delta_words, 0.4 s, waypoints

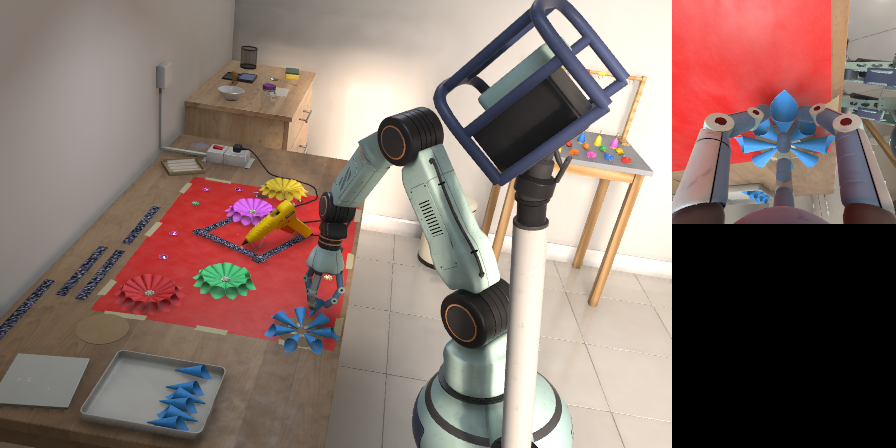R 72 938 1402, -7 98 -18, 62 -9 -78, 34, tips 0 -25 147, 20 13 146, -23 13 147. Base. Camera 1722, 6 45 89, 99 -13 0

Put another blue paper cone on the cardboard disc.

R left 1 down 12 close 3t500501499i498498500m500500500 B500500500
